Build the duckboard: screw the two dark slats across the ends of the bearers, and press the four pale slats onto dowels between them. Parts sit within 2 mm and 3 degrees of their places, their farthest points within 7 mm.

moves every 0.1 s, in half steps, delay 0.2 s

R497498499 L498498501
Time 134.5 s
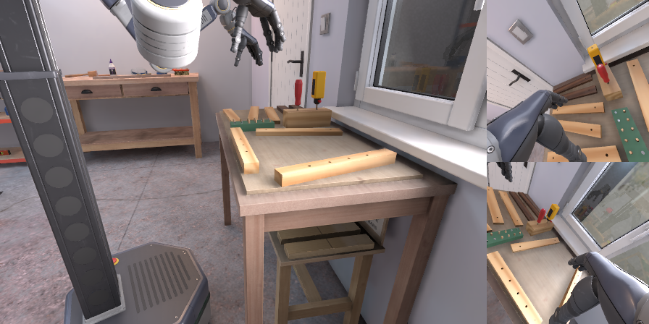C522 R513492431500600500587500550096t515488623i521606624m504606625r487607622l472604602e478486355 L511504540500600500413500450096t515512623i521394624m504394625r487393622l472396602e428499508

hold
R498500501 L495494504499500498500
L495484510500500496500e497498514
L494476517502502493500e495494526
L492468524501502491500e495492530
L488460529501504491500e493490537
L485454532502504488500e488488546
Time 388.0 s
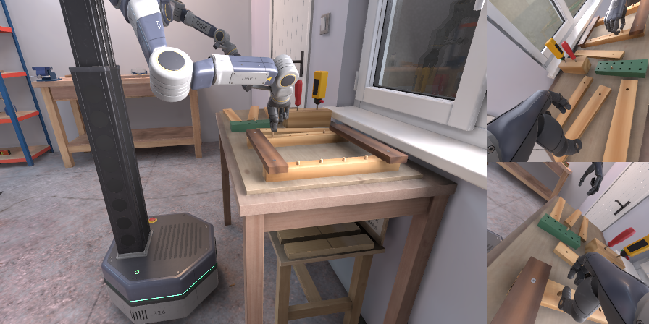C522 R530559467501600506502494600006t517532605i518563608m507543574r490540566l479539560e464507405 L503528583500600500410500544061t515491625i523416626m506416625r490460566l478461559e418441626

R496526501t500498503
R497524503
R497524503t500497505
Rt500496506
Rt500495507
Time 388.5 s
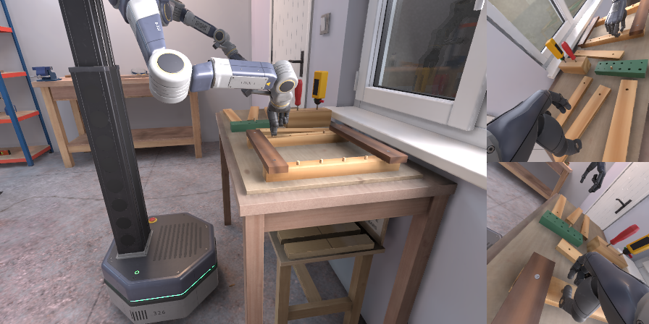C522 R530561467501600506502494600005t517533603i518563608m507543574r490540566l479539560e464507406 L503528583500600500410500544061t515491625i523416626m506416625r490460566l478461559e419441626

hold
R497520503t500494508
R497504503t500494508e503496497
R496484501503500501500t500493508
R496464491512510497500t500494506
R496448478520520490500t500497502
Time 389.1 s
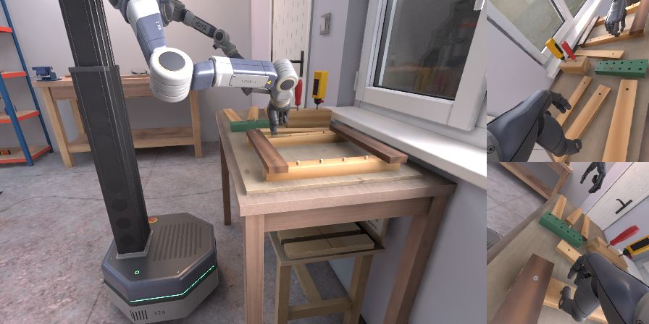C522 R530559468501600506502494600009t518529609i518563608m507543574r490540566l479539560e464506405 L503528583500600500410500544061t515491625i523416626m506416625r490460566l478461559e418442626

R493456460523524487500t500503497
R493472445523524489500t500504495
R496484439523522489500t500504496e431524504
R497492437522522489500e435522510
R497496437522524489500e439524520
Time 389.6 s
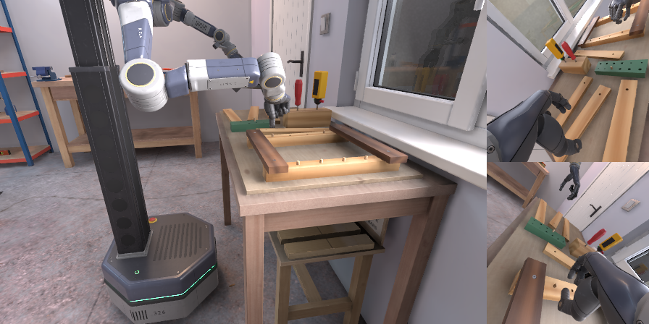C522 R529549455516595526523471593008t518530607i518563608m507543574r490540566l479539560e445513403 L503528583500600500410500544061t515491625i523416626m506416625r490460566l478461559e418441626

R495496438523524489500e445524524
R492494436523524487500e455520526
R494494436521524487500
R495496438522522489500
R495496438522522489500
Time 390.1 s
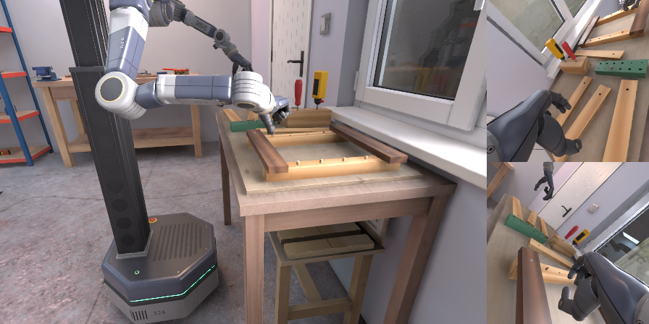C522 R529548440533586539537450579007t518531607i518563608m507543574r490540566l479539560e430519411 L503528583500600500410500544061t515491625i523416626m506416625r490460566l478461559e418441626

R495496438522524489500e487520537
R495496438522524489500e499522546
R496496439523524489500e506518543
R496496439523524489500e511514534
R494496440521522487500e513510527
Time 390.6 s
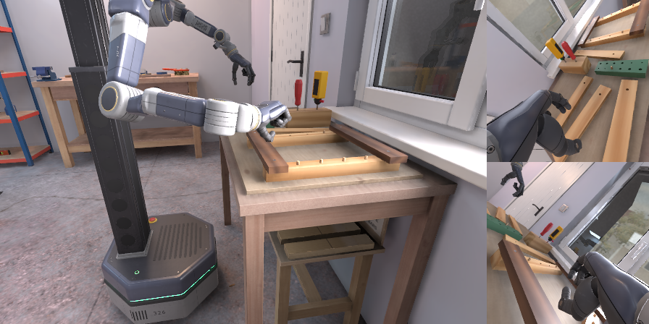C522 R528546421554570547546429553007t518531607i518563608m507543574r490540566l479539560e428524421 L503528583500600500410500544061t515491625i523416626m506416625r490460566l478461559e418441626

R494496442521522487500e515508522
R495498450518520491500e512506515
R497498460514516492500e507502506
R498498477509510496500
R497498493
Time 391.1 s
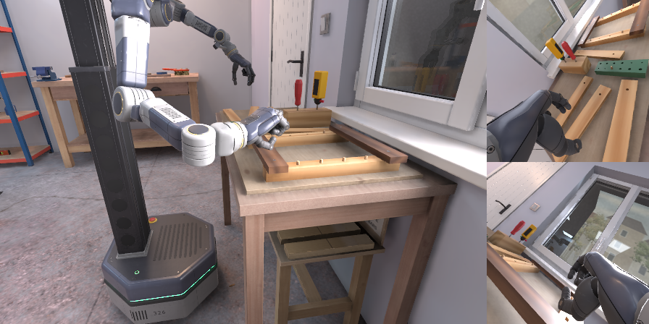C522 R528545408568557546546418532007t518531607i518563608m507543574r490540566l479539560e431526426 L503528583500600500410500544061t515491625i523416626m506416625r490460566l478461559e418441626

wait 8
R498500501
hold
hold
R500498500
R501496502
R513486510498496501500
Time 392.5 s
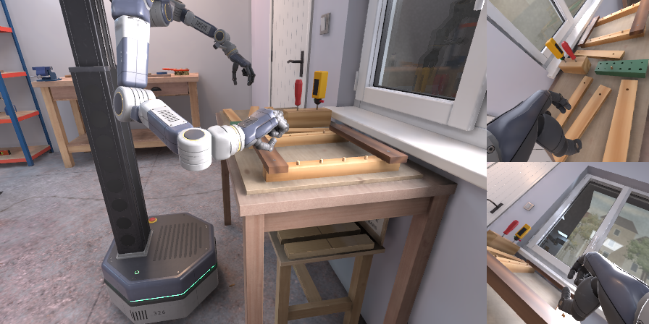C522 R528545407569556546547417531007t518531607i518563608m507543574r490540566l479539560e431526427 L503528583500600500410500544061t515491625i523416626m506416625r490460566l478461559e418441626

R528474521495492504500
R547458533494490507500
R562448542492486507500
R568442546490484508500
R568440546492486507500
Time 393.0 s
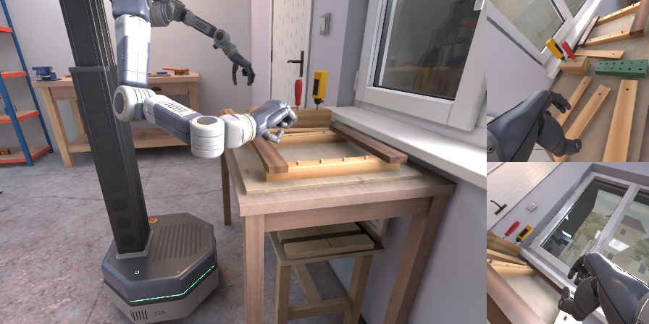C522 R536538413564560548548420537007t518531607i518563608m507543574r490540566l479539560e435525422 L503528583500600500410500544061t515491625i523416626m506416625r490460566l478461559e418441626

R567440549492486507500e549468451
R567438549490486508500e559460447
R568438548490486508500e570454453
R568440548492484507500e578450463
R565442545492486507500e581444472
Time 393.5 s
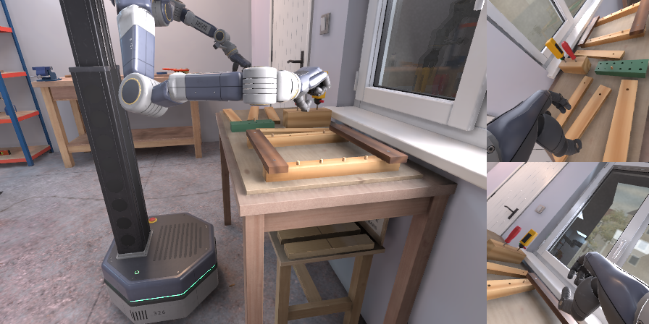C522 R555522426550570551548428551007t518531607i518563608m507543574r490540566l479539560e451515408 L503528583500600500410500544061t515491625i523416626m506416625r490460566l478461559e418441626

R559446541494488507500e576444481
R544458534495490504500
R528472523497494503500
R513484510498498501500
hold
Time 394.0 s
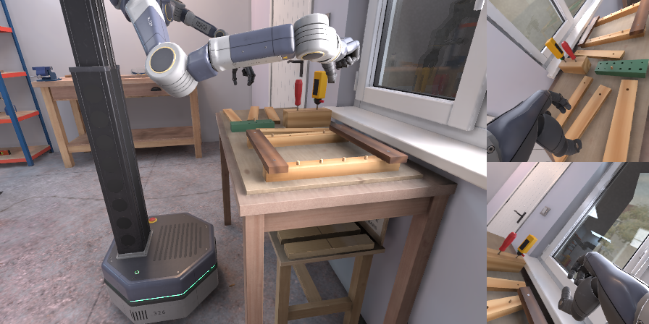C522 R572508438538576552545435561007t518531607i518563608m507543574r490540566l479539560e469501403 L503528583500600500410500544061t515491625i523416626m506416625r490460566l478461559e418441626

hold
R497500499500500500500
hold
hold
hold
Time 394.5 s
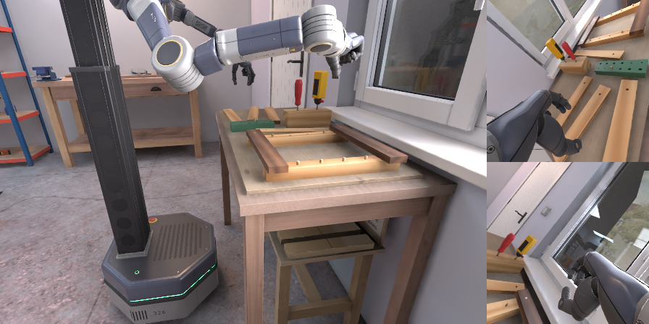C522 R572507438538577552545436562007t518531607i518563608m507543574r490540566l479539560e470501403 L503528583500600500410500544061t515491625i523416626m506416625r490460566l478461559e418441626

R485506517496500501500t500497500i500504500 L480512510499504496500
R472516537493500505500 L459526521496506495500
R459526559490500506500 L436540534493510492500
R448532574488500509500e464530508 L423552543492514490500e381602480
R444536582487500510500t500499500e465528509 L418556547491516488500e381606461
R445538580487500510500e470524512 L417556546491516488500e395598447
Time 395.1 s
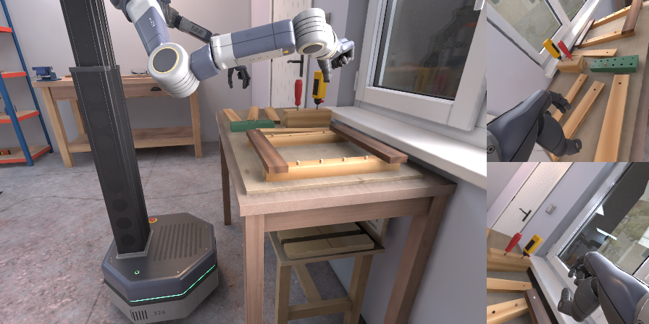C522 R566512448535581547548442566012t518528607i518567608m507543574r490540566l479539560e463507404 L493535589504600496413506549061t515491625i523416626m506416625r490460566l478461559e397458625

R447538579487500510500e475522512 L420556542493516488500e427554456
R446538577487500510500e480520514 L422556542493516488500e466488485
R447538579487500510500e485518517 L421556544492516490500e494458507
R446538581487500510500e490518519 L418556549494516490500e506472509
R444538582487498510500e494516522 L418556549493516488500e506498504
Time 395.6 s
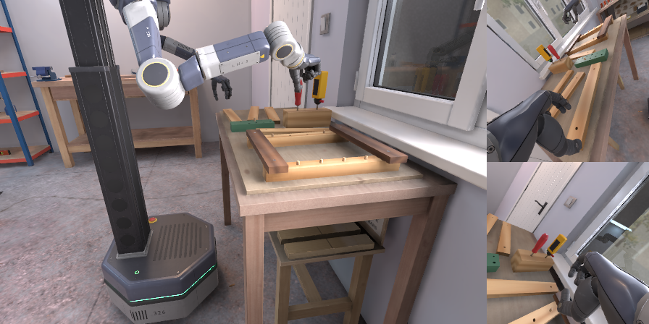C522 R551523470527590536553455572013t518527607i518567608m507543574r490540566l479539560e456513408 L471551601514598486423520560061t515491625i523416626m506416625r490460566l478461559e380467617

R443538580487500510500e499516524 L418556547492514486500e506522500
R443538580487500510500e503516529 L421554544493514488500e509540494
R445540580487500510500e508514531 L426552540494514490500
R445540580487500510500 L442540532494512491500e508554486
R445540580487500511500 L459528522496508495500e508546488
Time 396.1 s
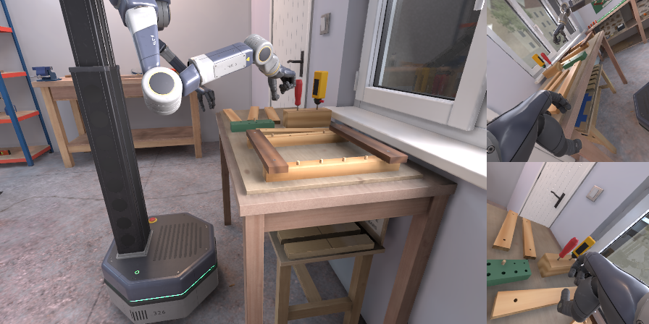C522 R536535494518596524556470577013t518527607i518567608m507543574r490540566l479539560e456518416 L449566614523594476435533568061t515491625i523416626m506416625r490460566l478461559e381474616

R445538580487500510500 L478514509e504524494
R445540578487500510500 L492504501
R454550568487500510500 L497500499501502502500
R465558553488500509500 L499498498
R478552530491500506500 L501498497500500500500
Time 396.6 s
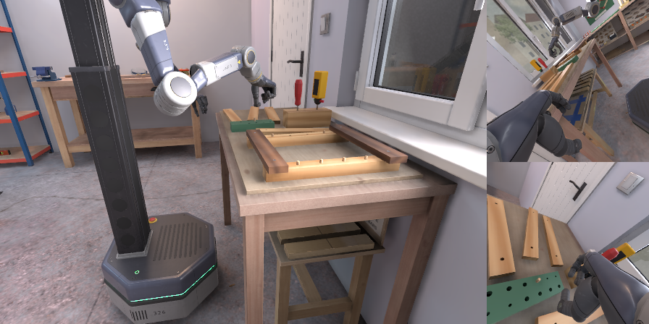C522 R520549518507599509559489580013t518527607i518567608m507543574r490540566l479539560e462520427 L442572619525593472439537570061t515491625i523416626m506416625r490460566l478461559e382480614

R491542510 L499498498
R497526499498500501500
hold
hold
hold
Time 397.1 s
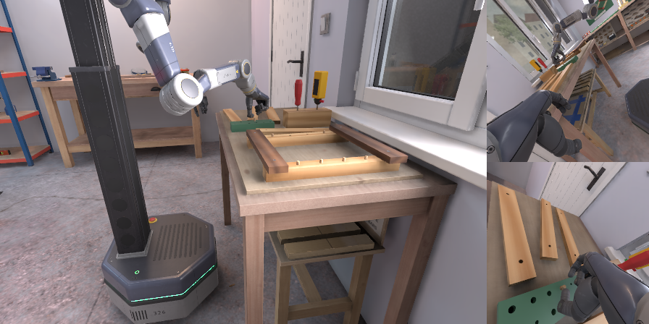C522 R517558522504600504559494581013t518527607i518567608m507543574r490540566l479539560e462521431 L442572619525593472439537570061t515491625i523416626m506416625r490460566l478461559e382480614

hold
hold
hold
hold
R499498496
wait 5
R499508498t500505500i500495500
R499518498
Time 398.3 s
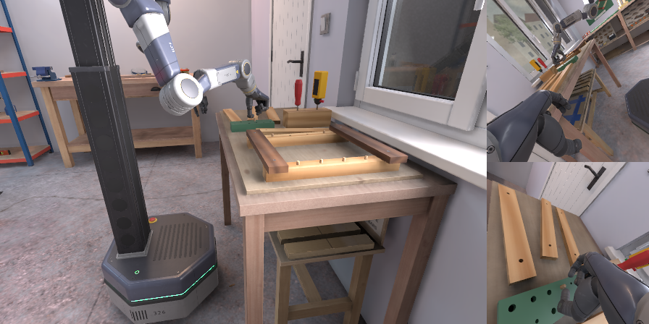C522 R517558522504600505559494581013t518527607i518567608m507543574r490540566l479539560e462521431 L442572619525593472439537570061t515491625i523416626m506416625r490460566l478461559e382480614

R499520498i500495500
R499516498t500502500i501495500
R499508498i501495500
Rt500501500i501495500
R497500497t500503500i500495500
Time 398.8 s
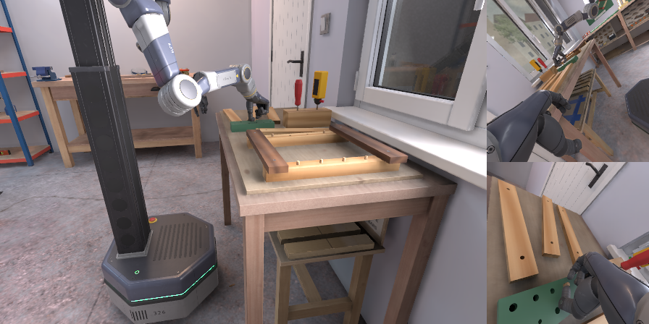C522 R517562522504600505559494581004t518533607i518560608m507543574r490540566l479539560e461522431 L442572619525593472439537570061t515491625i523416626m506416625r490460566l478461559e382480614

Rt500503500i500495500
Rt500504500i500495500
Rt500500499i500499499
Rt501503497i501497497m500500498r500501499l500500499
R499496498t501506496i501494496m500500497r500500497l501500497
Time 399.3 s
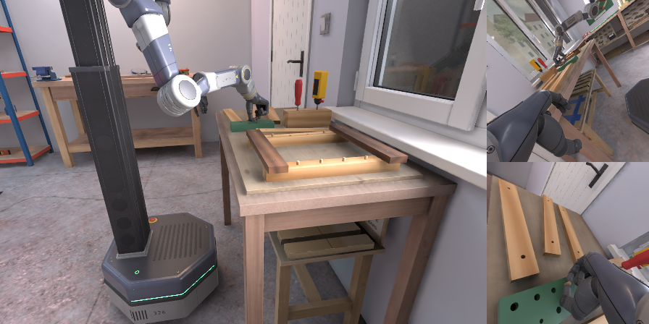C522 R517562521504600505559494581000t517535607i519554609m507543574r490540566l479539560e460522431 L442572619525593472439537570061t515491625i523416626m506416625r490460566l478461559e382480614

R499478498t501507496i501494496m500500497
R499456498t500507497i501493497m500500497r500500497l501501497e519488495
R502442495m500500497r500500497l501501497e527484492
R509438486m500500497r500500497
R528452463m500500497r500500497l500500498
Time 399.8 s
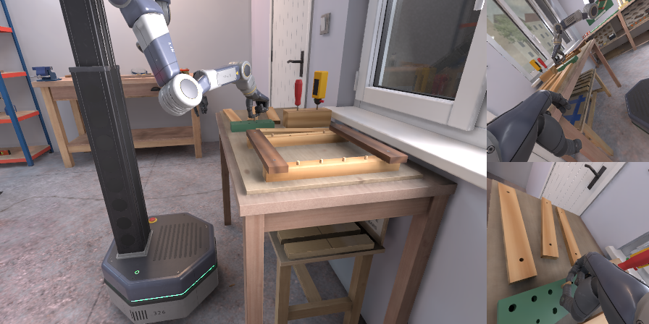C522 R517556521504600505559494581000t518535606i519554607m507544570r490540562l479540556e464520430 L442572619525593472439537570061t515491625i523416626m506416625r490460566l478461559e382480614

R547470440
R561484425t501508496m500500497r500501497l500500498
R567494418
R567498418m500500497l500501498e511478463
R568498417m500501498r499501499
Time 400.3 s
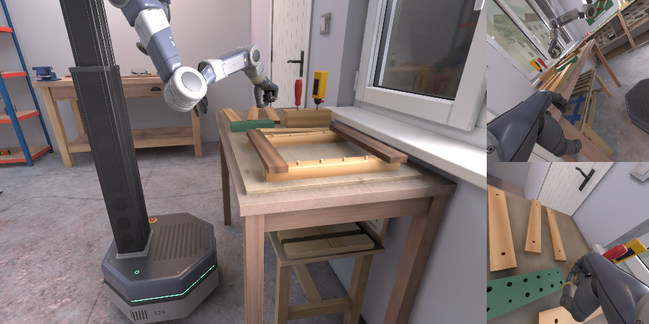C522 R531547505504600505559494581000t517535606i519554608m507544565r491541558l479540553e467516423 L442572619525593472439537570061t515491625i523416626m506416625r490460566l478461559e382480614

R568498415
R567498418
R565498419m500501499r500501499l500501499
R564500421
R555504431
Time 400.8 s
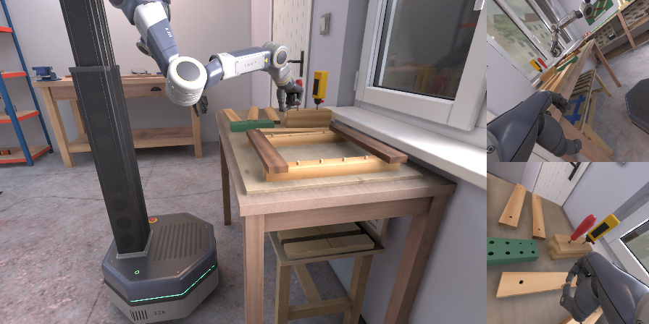C522 R548547484504600505559494581000t517535606i519554608m507545563r490542557l478541551e471509415 L442572619525593472439537570061t515491625i523416626m506416625r490460566l478461559e382480614

R545510444e520478490
R530524460
R518538476
R506540489
R501532497
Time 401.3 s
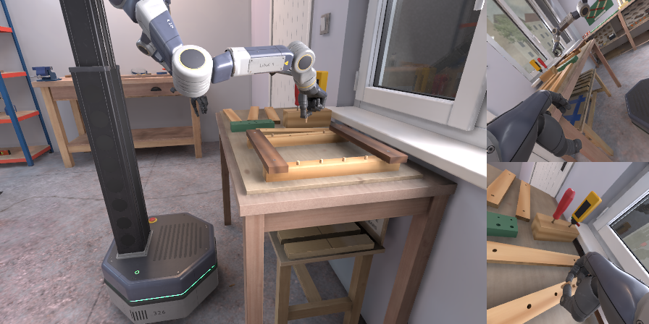C522 R560551469504600505559494581000t517535606i519554608m507545563r490542556l478542551e475506414 L442572619525593472439537570061t515491625i523416626m506416625r490460566l478461559e382481614

R497518499
hold
hold
hold
hold
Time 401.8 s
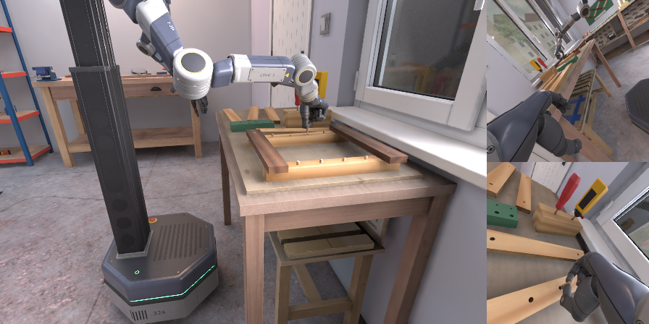C522 R561557468504600505559494581000t517535606i519554608m507545563r490542556l478542551e474507415 L442572619525593472439537570061t515491625i523416626m506416625r490460566l478461559e382480614

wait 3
R497502499
R497506499
R497510499
R498510501
R497510499
R497510499
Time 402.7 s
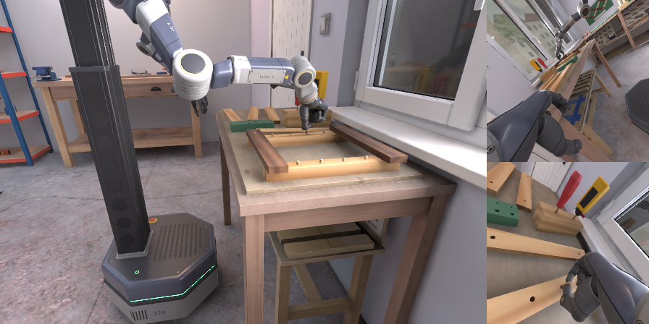C522 R561559468504600505559494581000t517535606i519554608m507545563r490542556l478542551e474507416 L442572619525593472439537570061t515491625i523416626m506416625r490460566l478461559e382480614

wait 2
R497502499
hold
Rt501505498i501494497r500501500
Rt500502499i500498499r500501500
Rt500499500i500501500r500499500
Rt500498500i500502500r500499500
Rt500496501i499504500
Rt500495501i499504500
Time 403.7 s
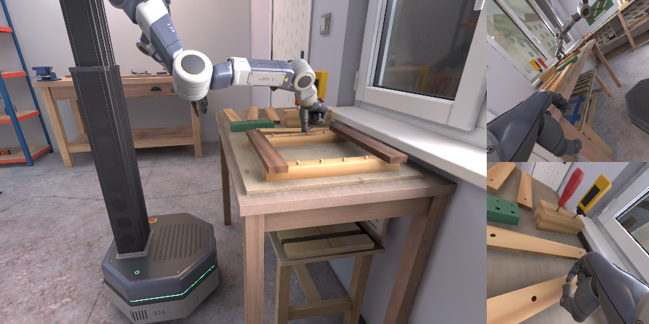C522 R561560468504600505559494581001t517534606i519555608m507545563r490542556l478542551e474508416 L442572619525593472439537570061t515491625i523416626m506416625r490460566l478461559e382481614

R499498498t500496500i499507500m500499505r500500503l500499503
Rt500500499m500498507r500499503
Rt500501500m499498507r500499507l501498506
Rm499500506l500499503
Rm500500505
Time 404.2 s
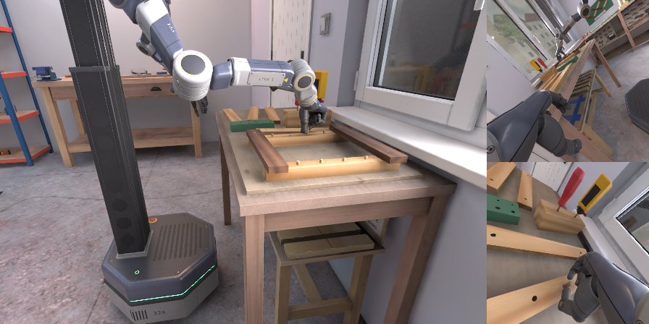C522 R561560468504600505559494581007t517530606i518562608m507543569r490541560l478540554e474508416 L442572619525593472439537570061t515491625i523416626m506416625r490460566l478461559e382480614

R499496496m500500502r500500502l500500502
R497492497m500500502r500500502
R497478497
R500468500r500500502l500500502
R509478512
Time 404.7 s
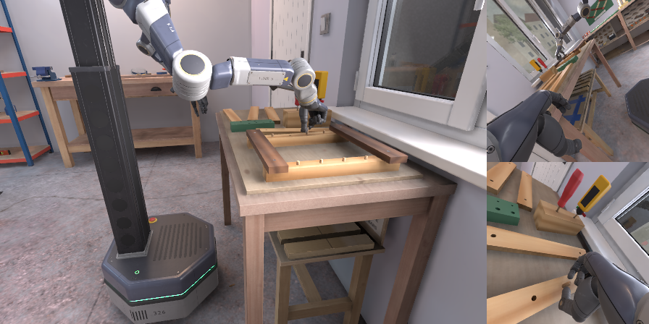C522 R560557468504600505559494581007t517531607i518563608m506543574r490541565l478540558e473508415 L442572619525593472439537570061t515491625i523416626m506416625r490460566l478461559e382480614

R515496522l501500501
R512510515
R503518503
R497522499
R495528498
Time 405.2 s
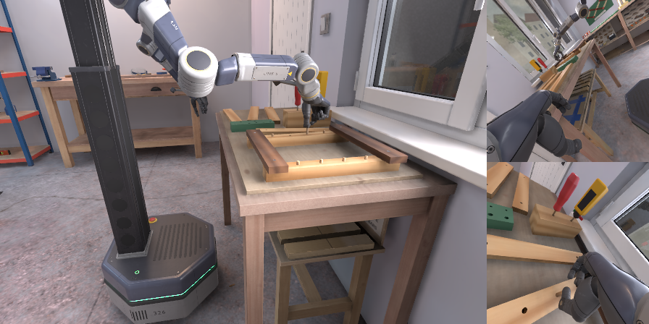C522 R563557471504600504559494581007t517531606i518563608m506543574r490541566l479540559e477506417 L442572619525593472439537570061t515491625i523416626m506416625r490460566l478461559e382480614

R497532499
R497532499t501499502
R498528501
R498526501t501498504
R496524501t500497504
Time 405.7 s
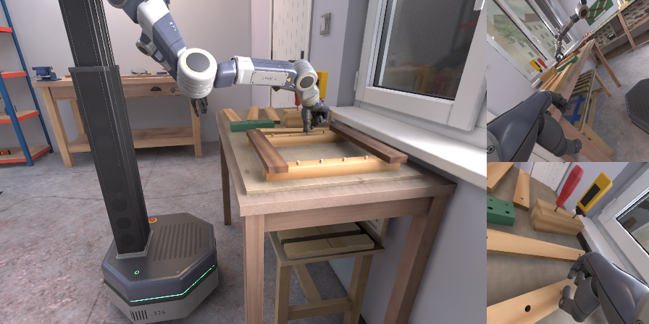C522 R563561471504600505559494580005t518533604i518563608m506543574r490541566l479540559e476507419 L442572619525593472439538570061t515491625i523416626m506416625r490460566l478461559e383481614

Rt500496505
Rt500496506
Rt500495506
R496520501e499500498 L504496499
R496502500t500494507 L514486503503498503500
R492478497501498502500 L526472507507496506500
R478450487501492502500t501494505 L539452511511496511500
